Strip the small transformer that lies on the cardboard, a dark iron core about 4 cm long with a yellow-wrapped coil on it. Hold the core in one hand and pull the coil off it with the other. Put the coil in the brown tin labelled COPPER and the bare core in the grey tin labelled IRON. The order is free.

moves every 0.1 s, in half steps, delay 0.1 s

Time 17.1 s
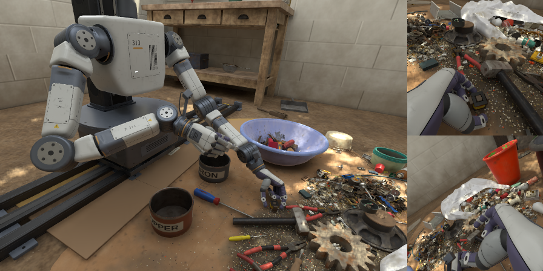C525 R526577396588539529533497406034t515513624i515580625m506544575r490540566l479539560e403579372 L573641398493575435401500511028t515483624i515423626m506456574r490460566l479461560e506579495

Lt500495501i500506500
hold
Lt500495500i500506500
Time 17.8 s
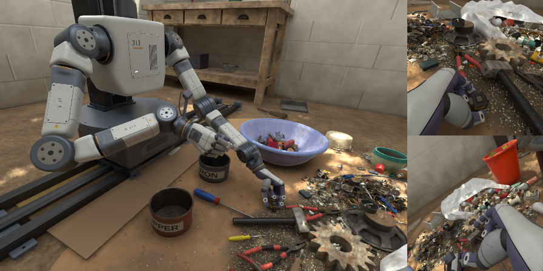C525 R526577396588539529533497406034t515513624i515580625m506544575r490540566l479539560e403579371 L573641398493575435401500511015t515474625i515434626m506456574r490460566l479461560e506579495

Lt500498499i500504499
Lt501487496i502515495m500500498r500500499l500500499
Lt502476492i504527490m500500497r500500497l500500497
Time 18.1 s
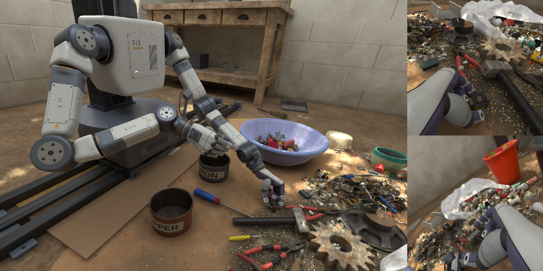C525 R526577396588539529533497406034t515513624i515580625m506544575r490540566l479539560e403579371 L573641398493575435401500511013t515473625i515434626m506456574r490460566l479461559e506579495

L500498500t503467487i506533485m500500497l501500497
L500484500i506531486m500500497r500500497
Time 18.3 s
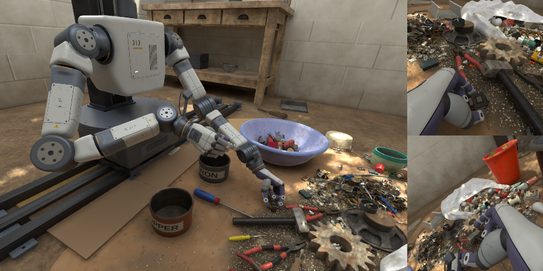C525 R526577396587539529533497406034t515513624i515580625m506544575r490540566l479539560e403579371 L573641398493575435401500511011t515473624i515437625m506456572r490460564l479461558e506579495

L500466500m500500497r500500497l501499498
L498442500500498502500m500500497l500500498e508504529
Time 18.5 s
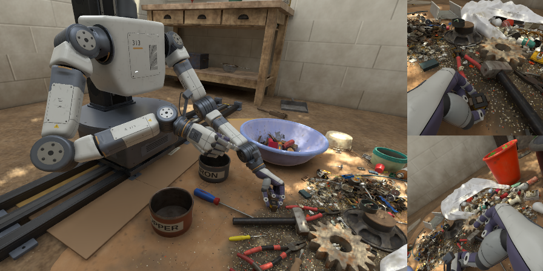C525 R526577396587539529533497406034t515513624i515580625m506544575r490540566l479539560e403579371 L573639398493575435401500511011t515472624i515437625m506456570r490460562l479461556e506579495

L494426502500496506500t504468487i506531486m500500497r500500497l500500498
L486414503497494514500m500500497r500500497l500500498
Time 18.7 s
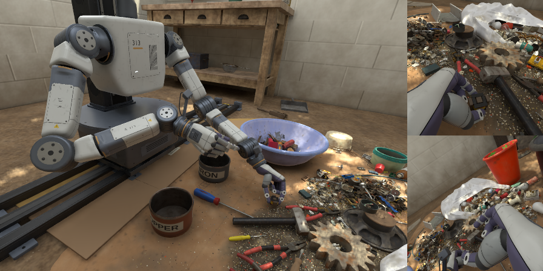C525 R526577396588539529533497406034t515513624i515580625m506544575r490540566l479539560e403579371 L573633398493575435400499510011t514472624i515437625m506456568r491460561l479460555e506579498

L477414506496492522500
L469422508496488528500m500500497r499499498l500499498
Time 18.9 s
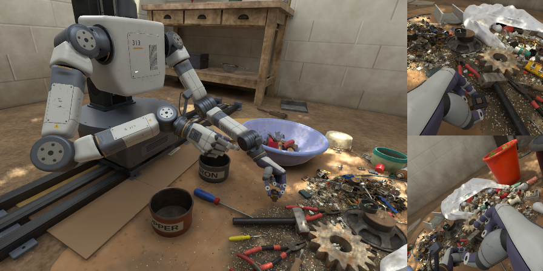C525 R526577396588539529533497406034t515513624i515580625m506544575r490540566l479539560e403579371 L571625398491574434400494508011t515472624i515437625m506456567r491460559l479460554e507580501

L463432509496484532500e497504514
L459440509493482536500e509498517
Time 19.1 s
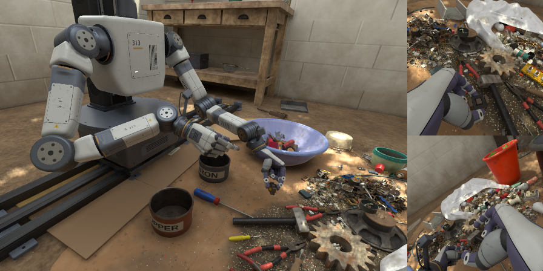C525 R526577396588539529533497406034t515513624i515580625m506544575r490540566l479539560e403579371 L568618399487573433401485503011t515472624i515437625m506456565r490459558l479460553e507580503

L459444509493484538500m500499498r500499499l500499499e524488524
L459448509493484538500e528484522
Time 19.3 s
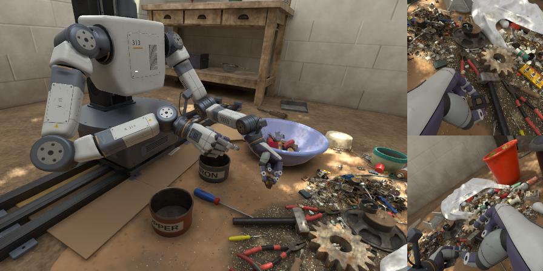C525 R526577396588539529533497406034t515513624i515580625m506544575r490540566l479539560e403579371 L564612400483569430404474498011t515472624i515437625m506456564r490459558l479459552e507581505

L461448509495484536500e517490513
L461448509495484536500r500499499e506498502
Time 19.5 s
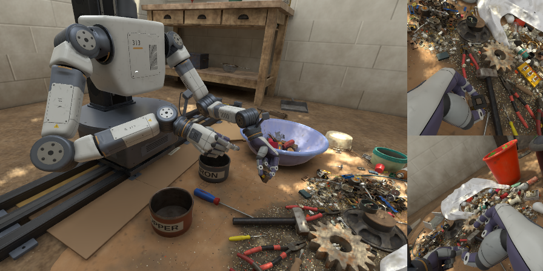C525 R526577396588539529533497406034t515513624i515580625m506544575r490540566l479539560e403579371 L560607401478566428408462493011t515472624i515437625m506455563r490459557l478459552e509579507

L461446509495484536500e498502496
L459446507493484536500e500500496
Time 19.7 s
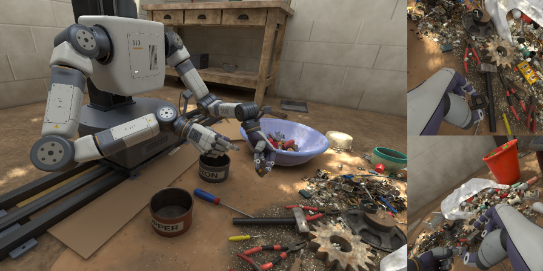C525 R526577396587539529533497406034t515513624i515580625m506544575r490540566l479539560e403579371 L556602402475562426413452489011t515472624i515437625m506455563r490458556l478459551e510579508

L459446507493482536500e512490503
L461450507495484534500e514490503
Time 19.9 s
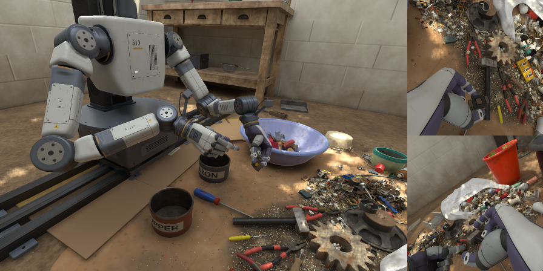C525 R526577396588539529533497406034t515513624i515580625m506544575r490540566l479539560e403579371 L552596402472557423420442485011t515472624i515437625m506455563r490458556l478459551e510579507

L467454510496486530500e506494498
L473466506496490524500e498502494
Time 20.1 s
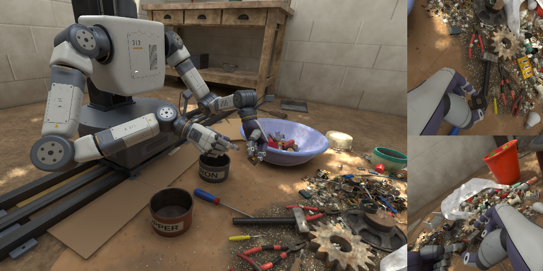C525 R526577396588539529533497406034t515513624i515580625m506544575r490540566l479539560e403579371 L549591403471553420428433482011t515472624i515437625m506455563r490458556l478459551e511578508

L482476505497494518500
L490490501
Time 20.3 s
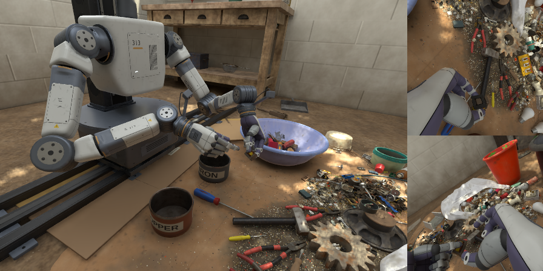C525 R526577396588539529533497406034t515513624i515580625m506544575r490540566l479539560e403579371 L546588404470550419434428480011t515472624i515437625m506455563r490458556l478459551e511578507

hold
L500498500500500500500
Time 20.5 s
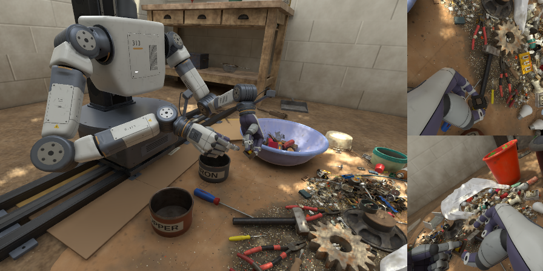C525 R526577396588539529533497406034t515513624i515580625m506544575r490540566l479539560e403579371 L545587404469549418436426480011t515472624i515437625m506455563r490458556l478459551e511578507

hold
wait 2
R512510505t500499500i500501500
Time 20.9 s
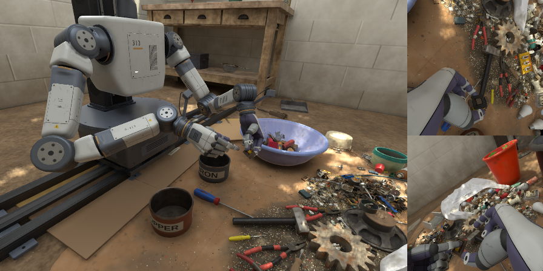C525 R526577396588539529533497406034t515513624i515580625m506544575r490540566l479539560e403579371 L545587404469549418436426480011t515472624i515437625m506455563r490458556l478459551e511578507

R527522510500502500500
R545536517
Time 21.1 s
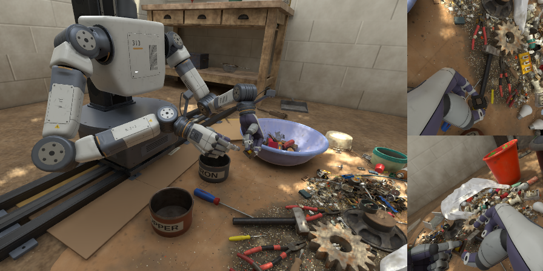C525 R527578397587539529533497406034t515513624i515580625m506544575r490540566l479539560e403579372 L545587404469549418436426480011t515472624i515437625m506455563r490458556l478459551e511578507

R553542522498504498500
R553540522 Lt506468487r500499499
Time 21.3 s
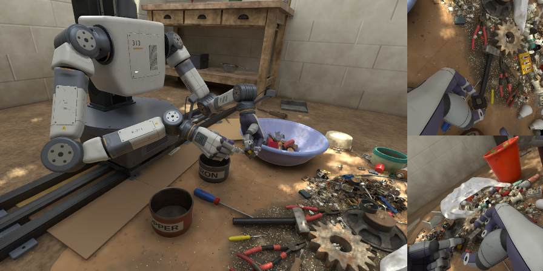C525 R532581398588539528532497405035t515512624i515581625m506544575r490540566l479539560e407581375 L545587404469549418436426480011t515472624i515437625m506455563r490458556l478459551e511578507

R549532520e542512531 L500500500
R541522513
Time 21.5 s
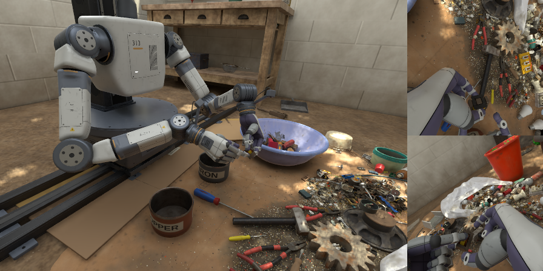C525 R537585400588538527531496405035t515512624i515581625m506544575r490540566l479539560e411584379 L545587404469549418436426480011t516472624i515437625m506455563r490457556l478459551e511578507

R531516510
R518510507
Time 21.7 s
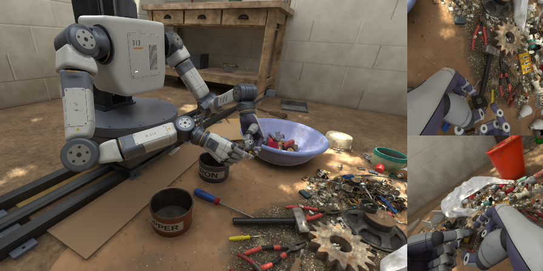C525 R541587401588538527531496405035t515512624i515581625m506544575r490540566l479539560e414584381 L545587404469549418436426480011t517472624i515437625m506455563r490457556l478459551e511578507

hold
hold
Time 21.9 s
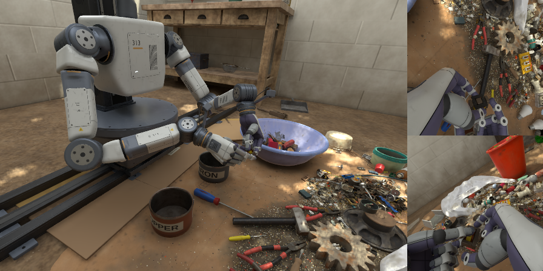C525 R542588402588538527531496405035t515512624i515581625m506544575r490540566l479539560e416585383 L545587404469549418436426480011t517472624i515437625m506455563r490457556l478459551e511578507

Rt500505500i500495500 Lt502468487
hold
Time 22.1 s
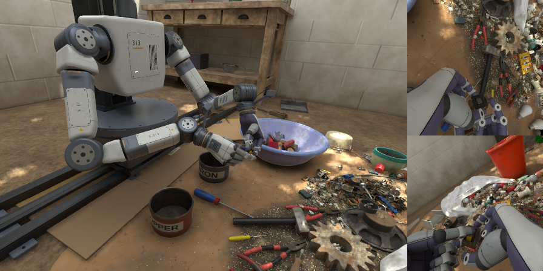C525 R542588402588538527531496405035t515513624i515581625m506544575r490540566l479539560e416585383 L545587404469549418436426480011t517472624i515437625m506455563r490457556l478459551e511578507

Rt500505500i500495500
Rt500504500i500496500
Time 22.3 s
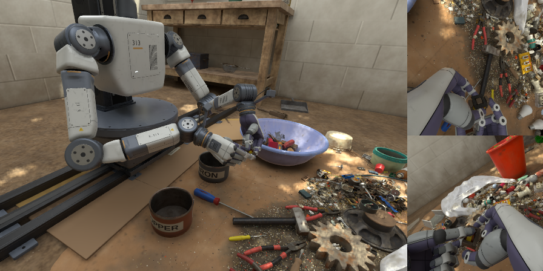C525 R542588402588538527531496405029t515516624i515577625m506544575r490540566l479539560e416585383 L545587404469549418436426480011t516472624i515437625m506455563r490457556l478459551e511578507

Rt500504500i500496500
Rt500504500i500501500
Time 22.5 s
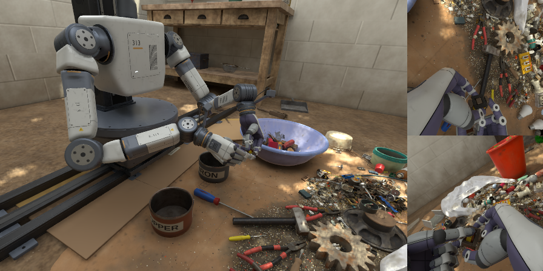C525 R542588402588538527531496405026t515518624i515576625m506544575r490540566l479539560e416585383 L545587404469549418436426480011t516472624i515437625m506455563r490457556l478459551e511578507

Rt500504500
Rt500504500
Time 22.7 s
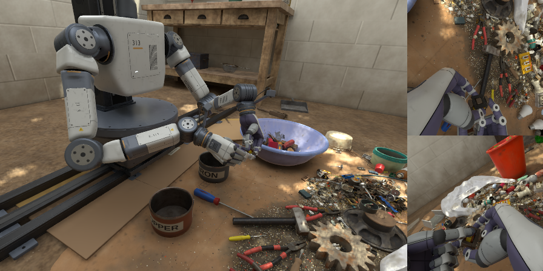C525 R542588402588538527531496405024t515521624i515576625m506544575r490540566l479539560e416585383 L545587404469549418436426480011t516472624i515437625m506455563r490457556l478459551e511578507

Rt500504500
Rt500501500i500499500
Rt501512497i501487498m500500498r500500498l500500498 L500500500
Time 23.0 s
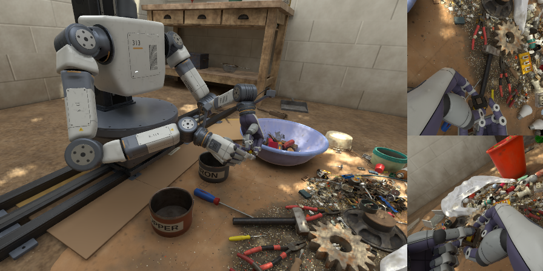C525 R542588402588538527531496405022t515523625i515577625m506544575r490540566l479539560e416585383 L545587404469549418436426480011t516472624i515437625m506455563r490457556l478459551e511578507

Rt502523493i502476494m500500497r500500497l501500497
Rt503531488i504468490m500500497
Rt503530489m500500497r500500497l501501497
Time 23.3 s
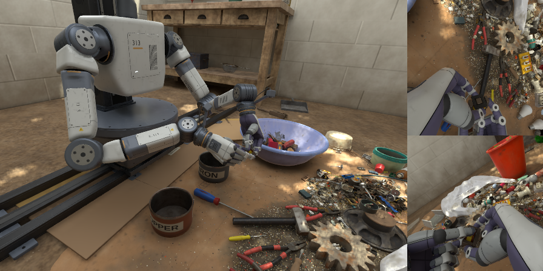C525 R542588402588538527531496405019t516525624i515575625m506544572r490540564l479539558e416585383 L545587404469549418436426480011t516472624i515437625m506455563r490457556l478459551e511578507

Rt503531489i504468490m500500497r500500497
Rm500500497r500500497l500500498
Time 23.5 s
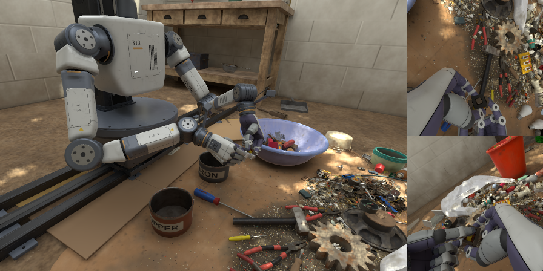C525 R542588402588538527531496405018t515526624i517575625m506544571r490540563l479539556e416585383 L545587404469549418436426480011t516472624i515437625m506455563r490457556l478459551e511578507

Rm500500497r500500497l500500498
hold
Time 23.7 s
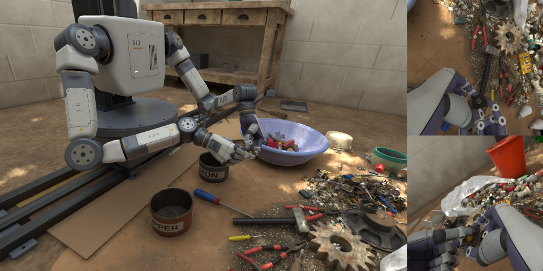C525 R542588402588538527531496405019t515525624i517574625m506544569r490540561l479540555e416585383 L545587404469549418436426480011t516472624i515437625m506455563r490457556l478459551e511578507

Rm500500497r500501497l500501498 L504496502
L510490505
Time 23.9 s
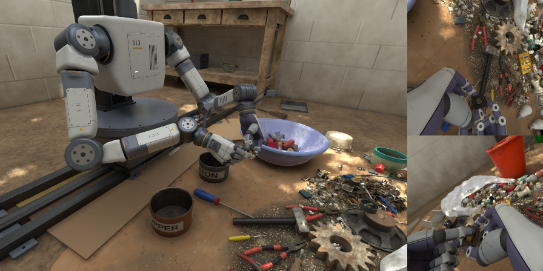C525 R542588402588538527531496405019t515525624i517574625m506544567r491540559l479540554e416585383 L545587404469549418436426480011t516472624i515437625m506455563r490457556l478459551e511578507

Rm500500497l500501498 L516484505
Rr499501498 L520482507
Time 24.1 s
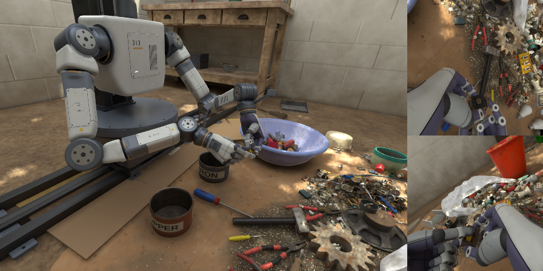C525 R542588402588538527531496405019t516525624i517574625m506544565r491541558l479540553e416585383 L546586404469549419436426480011t516472624i515437625m506455563r490457556l478459551e511578507

L521482508
Rm500501498l500501499 L520482507
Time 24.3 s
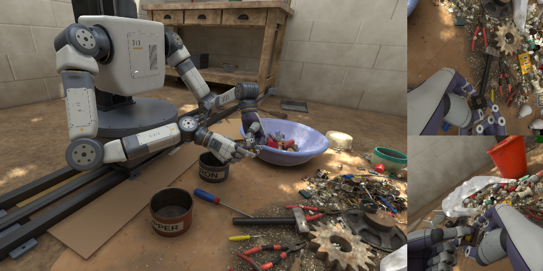C525 R543587402589537527531496405019t518525624i518574625m506544564r490541557l478541552e417585383 L547585404468549419436426480011t515472624i515437625m506455563r490457556l478459551e512577507

L520484507
Rt500532488i501469490r500502499 L520484507
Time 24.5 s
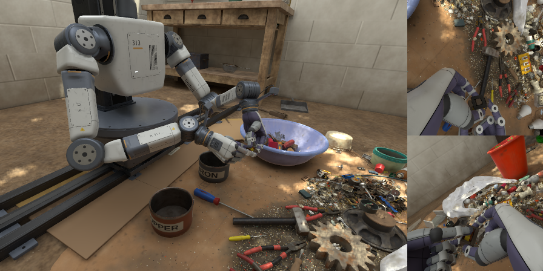C525 R543587403589537527531495405019t519525624i518574625m506545563r490542556l478542551e417585383 L547585404468549419436426480012t515472624i515437625m506455563r490457556l478459551e513577507

L520484507
L520484507
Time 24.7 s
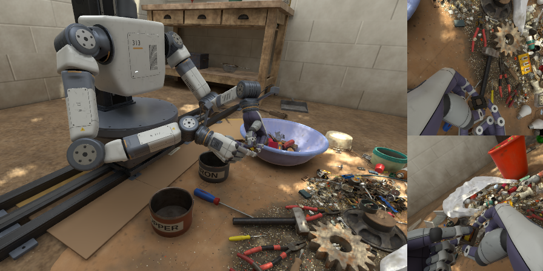C525 R543586403589537527531495405019t520525624i517574625m506545562r490543556l478542551e418585383 L548584405468549419436426480012t514472624i515437625m506455563r490457556l478459551e513577506

R488512493 L520484507
L521484508
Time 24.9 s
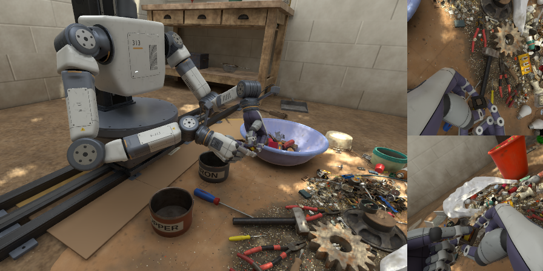C525 R544586403589537527531495405019t521524624i515573625m506545562r490543556l478542551e418585383 L548584405468549419436425480012t514472624i515437625m506455563r490457556l478459551e513576506

L521482510
L521482510
